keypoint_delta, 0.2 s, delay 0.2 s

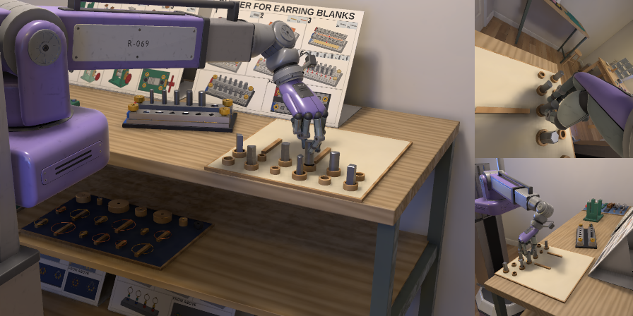R 159 563 1506, 0 100 1, 55 0 -84, 14, tips 15 33 122, 23 62 123, 7 63 123, -8 29 70, -17 31 62. Base. Camera 626, 0 37 93, 100 -1 0

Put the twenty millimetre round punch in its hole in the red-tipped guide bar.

R500475500508499489492499513t500507498i500496499m499495498r500500497l501500499
